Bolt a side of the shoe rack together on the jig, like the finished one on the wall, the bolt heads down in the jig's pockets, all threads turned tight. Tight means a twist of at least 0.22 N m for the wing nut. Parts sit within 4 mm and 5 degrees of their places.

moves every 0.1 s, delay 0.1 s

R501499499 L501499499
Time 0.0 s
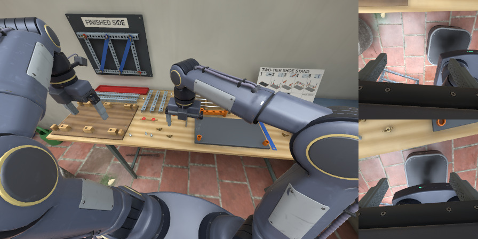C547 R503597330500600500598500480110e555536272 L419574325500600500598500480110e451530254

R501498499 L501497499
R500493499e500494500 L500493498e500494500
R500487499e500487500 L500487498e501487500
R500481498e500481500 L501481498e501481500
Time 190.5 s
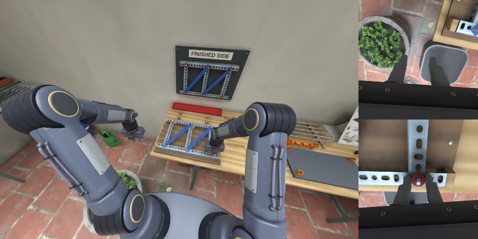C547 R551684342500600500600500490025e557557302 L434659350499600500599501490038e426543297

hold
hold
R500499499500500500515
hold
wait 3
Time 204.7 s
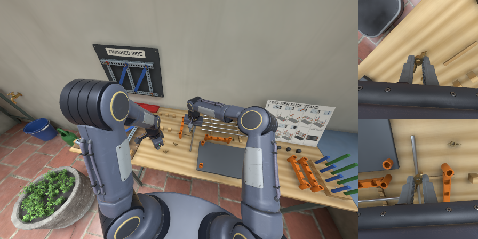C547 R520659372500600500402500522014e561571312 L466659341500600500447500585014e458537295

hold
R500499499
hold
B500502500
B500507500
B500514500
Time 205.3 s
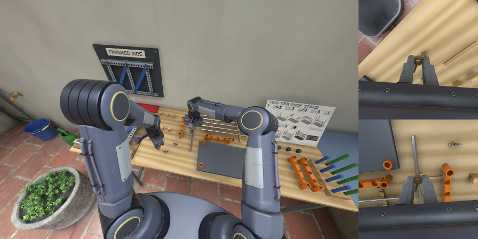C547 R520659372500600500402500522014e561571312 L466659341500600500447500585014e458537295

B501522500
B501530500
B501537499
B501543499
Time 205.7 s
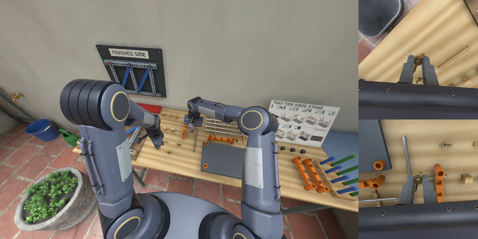C547 R520659372500600500402500522014e560571312 L466659341500600500447500585014e457537295

B502549500
B502553500
B502560500
B501565499
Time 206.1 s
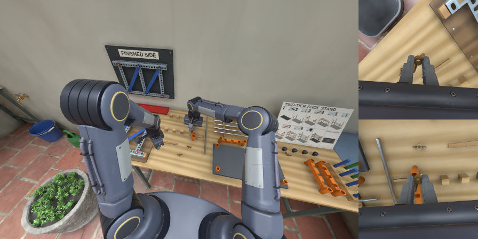C547 R520659372500600500402500522014e560571312 L466659341500600500447500585014e457537295

B501567499
B502570499
B502571500
B502574500
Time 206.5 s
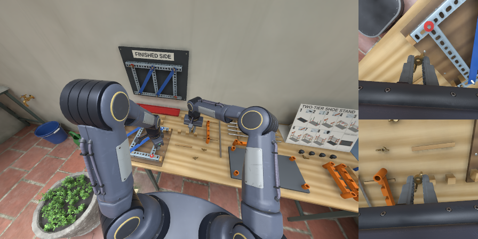C547 R520659372500600500402500522014e561571312 L466659341500600500447500585014e458537295

R499499499500499500500 B502574499
B502573499
B502572500
B502570500
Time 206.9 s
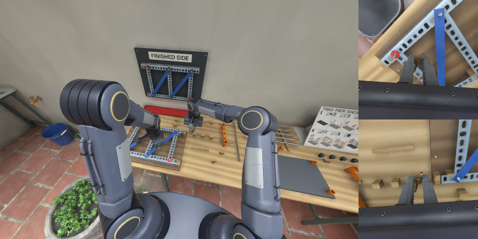C547 R520659371500600500402500521014e557571312 L466659341500600500447500585014e454537296

B502566500
B502562499
B502557499
B502553499
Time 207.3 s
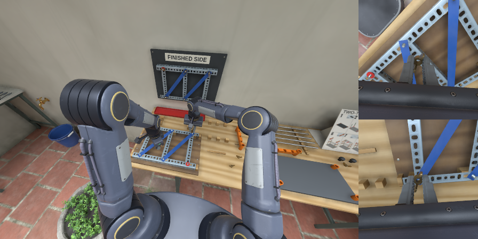C547 R520659371500600500402500521014e562571311 L466659341500600500447500585014e458537295

B501548500
B501541500
B501534500
B501526500
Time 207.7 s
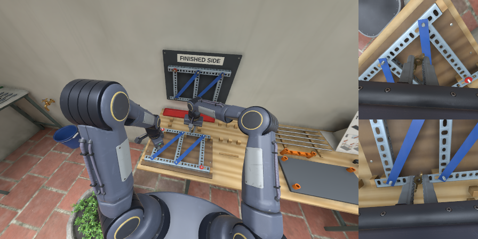C547 R520659371500600500402500521014e562571311 L466659341500600500447500585014e459537295

B500519500
B500512500
hold
hold
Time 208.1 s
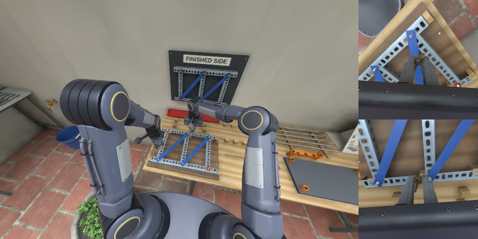C547 R520659371500600500402500521014e562571311 L466659341500600500447500585014e458537295

hold
hold
hold
R496506511 L498508491500499500500
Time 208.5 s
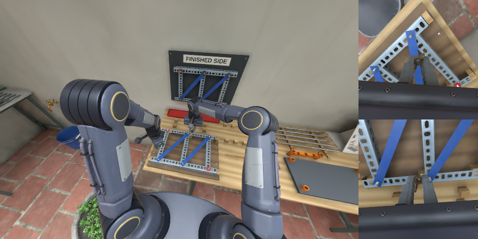C547 R520659372500600500402500521014e561571312 L466659341500600500447500585014e458537295

R492514523 L497517484
R490522530500499500500 L497524482500499500500
R489525530 L497526484500498500500
R493524519501499500500 L498523489
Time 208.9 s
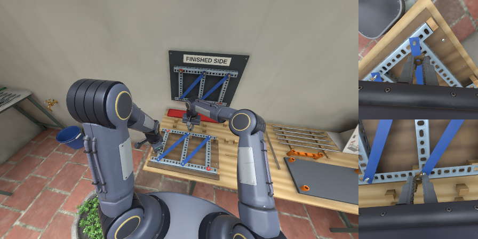C547 R517665380500600499402500520014e556580317 L465665337500600500446500584014e459539298

R498519506 L500516495
R500510500 L501508498
hold
hold
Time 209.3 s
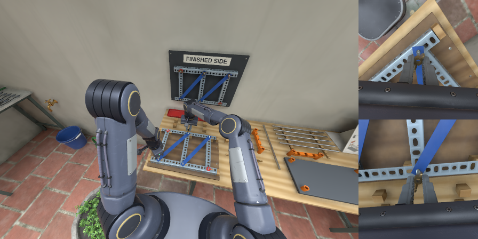C547 R515673385500600500402500519014e551588320 L464673334500600500445500583014e461542303

hold
hold
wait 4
R501506500 L501506499
R502513500 L501513499
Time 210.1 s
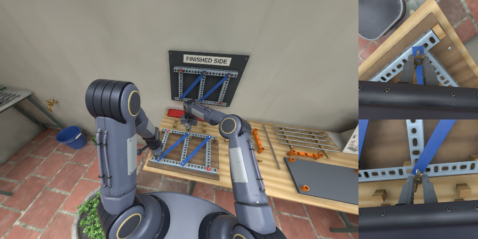C547 R515673385500600500402500519014e551588320 L464673334500600500445500584014e461542304

R502513500 L501513499
R501509499 L501509500
R500506499 L500506499
R500505499 L500505499
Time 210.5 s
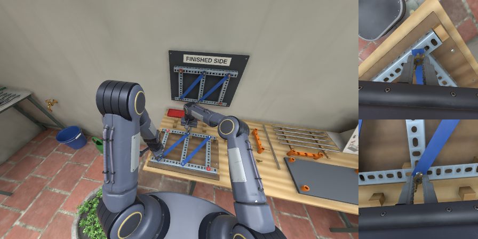C547 R516678385500600500402500519014e551591321 L465679334500600500445500583014e463545308

R500504499 L500505499
R501505499 L500505499
R501505498 L500505499
R500505498 L501504499
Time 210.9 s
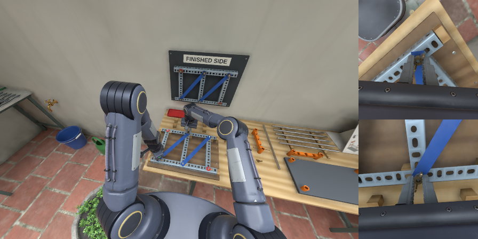C547 R516681385500600500402500519014e551593321 L464681334500600500445500584014e463547311

L501502499
hold
hold
R501500499500523500500 L500501499500523500500
R501500499500546500500 L500500499500546500500
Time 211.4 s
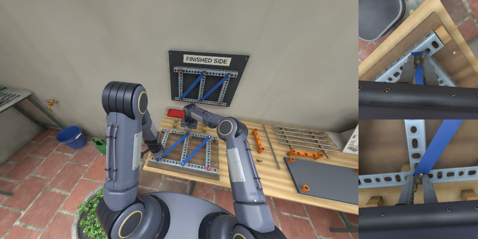C547 R516682385500600500402500519014e551593322 L465682334500600500445500584014e463548312

R501500499500556500500 L500500499500556500500
R501500499500557500500 L500500499500557500500
R501500499500557500500 L500500499500558500500e479503505
R500500499500556500500 L500500499500557500500
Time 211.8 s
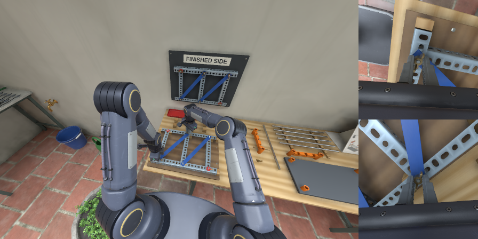C547 R516682385500600500441500581014e548591321 L465682334500600500516500599014e457548313

R500500499500557500500 L500500499500556500500
R500500499501557500500 L500500499500557500500
R500500499501557500500 L500500499500557500500
R500500499500557500500 L500500499500556500500
